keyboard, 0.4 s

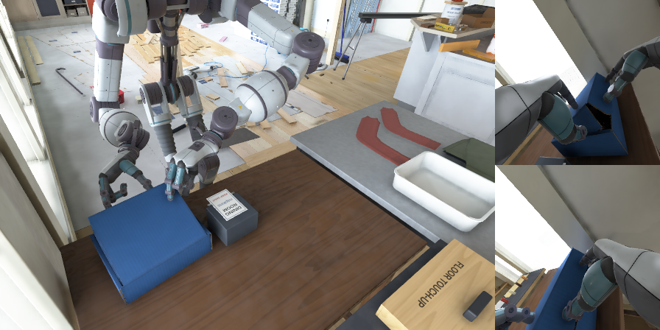R -326 616 623, 60 35 -72, -77 1 -64, 72, tips 21 -5 153, 21 121 155, 8 55 93. L -185 604 639, -25 87 -43, 43 49 76, 27, tips 21 -25 153, 22 -92 155, 9 -54 93. Base. Camera 736, 2 61 79, 100 -3 0

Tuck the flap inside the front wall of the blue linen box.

R> a2 r3 w5 j1 x4 thumb 0 4 1 index 0 -4 0 middle 0 0 -1 L> x1 index 0 1 0
